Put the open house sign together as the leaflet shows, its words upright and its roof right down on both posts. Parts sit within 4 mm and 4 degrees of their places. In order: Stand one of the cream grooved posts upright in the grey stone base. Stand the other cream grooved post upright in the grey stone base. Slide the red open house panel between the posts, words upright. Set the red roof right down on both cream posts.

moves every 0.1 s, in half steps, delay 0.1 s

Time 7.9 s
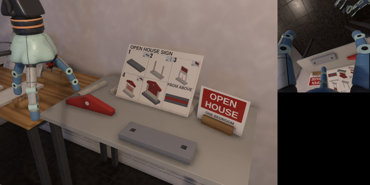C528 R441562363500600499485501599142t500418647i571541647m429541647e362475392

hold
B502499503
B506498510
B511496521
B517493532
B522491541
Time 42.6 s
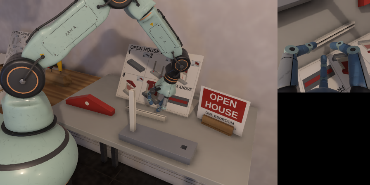C528 R524628464463590523491471595035t500473646i521512645m478513645e483514434

R559490472499518532500
R538494482498512522500m498501501
R519498492499506512500
R506502497
hold
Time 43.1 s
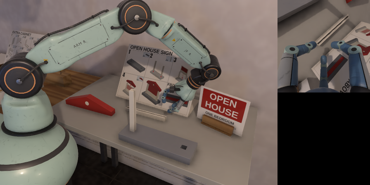C528 R533626459450582527506471596042t500471647i525515646m475514647e493527429

hold
hold
R498508502
R495516507500498500500
R487530511500496500500
R482542516500496500500
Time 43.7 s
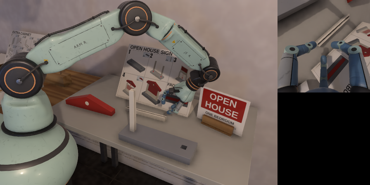C528 R532630460450582527504471596043t500471647i525515646m475514647e493529430

R478546516500496500500
R475546515
R477540512
R481532510
R487520507
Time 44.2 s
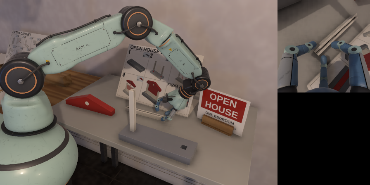C528 R526641464449582526502471596043t500471647i525515646m475514647e493533434

R492512503t500506500i496497500m506497500
R496506500t500512500i490494500m511494500
Rt500512500m511494500
Rt500511500i490494500m510494500
R498502500t500503500i496498500m503498499
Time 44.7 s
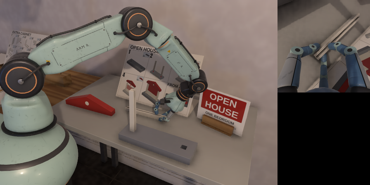C528 R525643465449582526502471596021t500482647i516509647m484510648e493533434

Rt500499499i496498500m500499499
R498504502t500505498i497498499m506495497
Rt500508496i493496496m511493495
Rt500509497
hold
Rm510493495
R500502500i493496497
R498492502
R496480502
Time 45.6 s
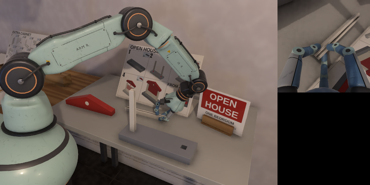C528 R524642465449582526503471596018t500483647i514508646m485510647e493533434

R492458505
R486440505i496498499m509492495
R481434508t500507497i500500501m508491495
R475432513t500506497i501500500m506491496
R469432515t500505498i502501500m504492497
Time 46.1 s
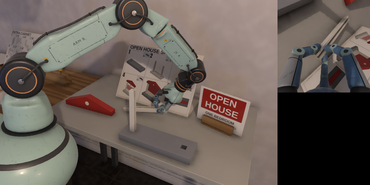C528 R521629466450582526503471596015t500483647i510506645m486511647e487520435

R466436518498500500500
R460442520497498494500t500505498
R454444523495498488500
R446448526490500481500
R444454526488500477500
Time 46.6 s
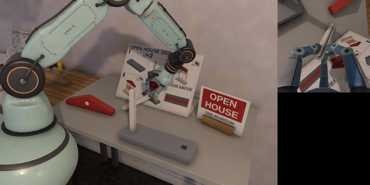C528 R510612472455587523500474597016t500483647i511506644m485511647e471502437

R444454526488500477500
R448454525490500479500
R462456520492500485500
R471458515493500491500
R485468508
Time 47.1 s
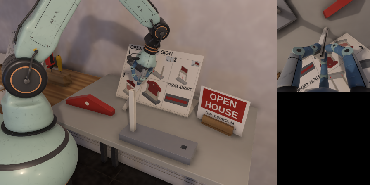C528 R498600478473595515497484599016t500483647i511506644m485510647e453488436

R494476503
R498488500500500500500
R500496500
hold
hold
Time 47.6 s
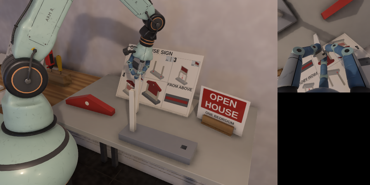C528 R496596479474596513497485599016t500483647i511506644m485509647e450487436

R505494491502500500500t500506498i498499500m506493497
R510486481t500509496i494497498m510491495
R519478466504500500500t500510496i494497497m510491494
R525474451508502499500i495497497m510491494
R534474436508502501500t500509496
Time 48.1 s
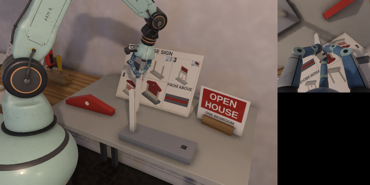C528 R499593473474595516497483598010t500485646i507504643m487509647e450485431

R541474426508502499500t500510495m510489493
R542478421510502499500t500512494i496498497m511487492
R542482419510502499500t500514493i493496496m513484490
R542486419508502499500
R546488417508502499500i495497497m514483490
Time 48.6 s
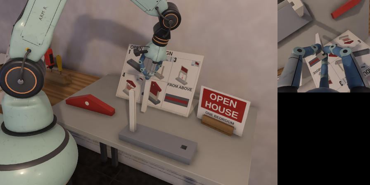C528 R510587453475594525499473596010t500484647i505503642m487511647e453484422

R544490417508502499500t500516492i495497497m515482489
R544492417508502499500t500515492i496498497m514482489
R544496417510502499500
R546498417510502499500m513481490
R544500419508502499500
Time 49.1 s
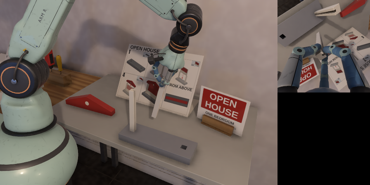C528 R522584430476591535500465593010t500484647i505503642m487511647e461487413

R544502417508502501500i496498498m513481489
R544506417510502501500m514480489
R544510417510502499500
R542512419508502499500t500517491i494497496m516479487
R541514424508502499500t500516493i496498498m514480489
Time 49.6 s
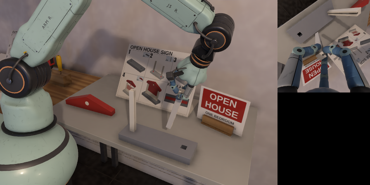C528 R533585407477587543502456590011t500484647i505503642m486510647e473496400

R537516432508502499500t500516492m515479488
R532518440508502499500t500515492i497499498m514480488
R525516451t500515493m513480489
R518514464504500500500t500514493i498499499m513481489
R512510477t500515493m514481489
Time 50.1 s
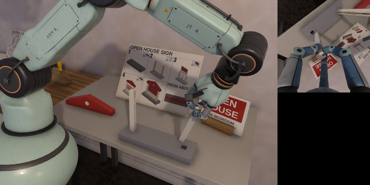C528 R542590391478584549503451587011t500484647i505504642m485510647e481506389

R507508487502502500500
R503504494
R502502498500500498500
hold
Rt500514493i499499499m513482490
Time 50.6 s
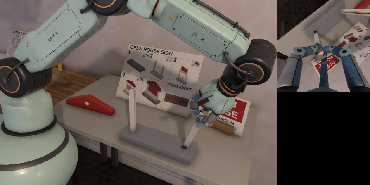C528 R543591388478584550503450586011t500484647i505504642m485510647e482508388

hold
hold
R498504500502498502500
R496506498507498505500t500515492m514482489
R498508498507498505500
